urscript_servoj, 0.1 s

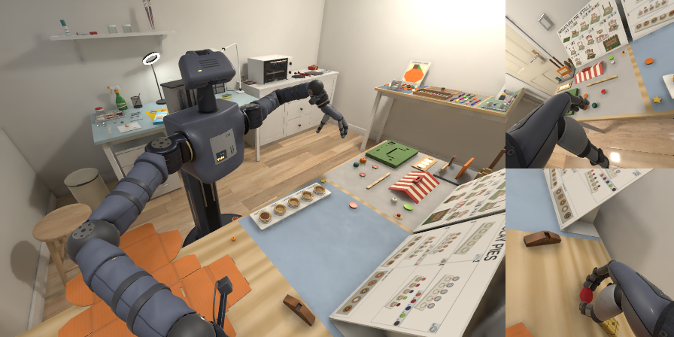R joints 83 61 -82 70 101 -56 -25, 639 -413 39, 0 0 -100, 87 49 0, 26, tips 15 25 125, 24 65 125, 6 67 125, -10 40 62, -21 39 56. L joints 97 105 -72 127 83 -80 35, 380 450 170, 0 0 -100, -98 -21 0, 96, tips 15 12 123, 21 -106 124, 4 -106 125, -13 -107 122, -28 -104 102. Torso joints 553. Base. Camera 701 -494 621, -54 62 -57, 76 64 -3
servoj([1.4406, 1.0695, -1.4283, 1.2266, 1.7586, -0.9729, -0.4333]) # right
rq_move(186) # right
set_thumb([0.015, 0.025, 0.125]) # right
set_index([0.024, 0.065, 0.125]) # right
set_middle([0.006, 0.067, 0.125]) # right
set_ring([-0.010, 0.040, 0.062]) # right
set_little([-0.021, 0.039, 0.056]) # right
servoj([1.6864, 1.8250, -1.2532, 2.2253, 1.4423, -1.3974, 0.6115]) # left
rq_move(0) # left
set_thumb([0.015, 0.012, 0.123]) # left
set_index([0.021, -0.106, 0.124]) # left
set_middle([0.004, -0.106, 0.125]) # left
set_ring([-0.013, -0.107, 0.122]) # left
set_little([-0.028, -0.104, 0.102]) # left
set_torso([0.553])
set_base([0.000, 0.000, 0.0000])

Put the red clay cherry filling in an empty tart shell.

servoj([1.4980, 1.0849, -1.4154, 1.3178, 1.7113, -1.0280, -0.3278]) # right
rq_move(226) # right
set_thumb([0.016, 0.031, 0.123]) # right
set_index([0.024, 0.062, 0.125]) # right
set_middle([0.006, 0.064, 0.124]) # right
set_ring([-0.010, 0.041, 0.061]) # right
set_little([-0.021, 0.040, 0.056]) # right
set_base([0.000, 0.000, -0.0003])
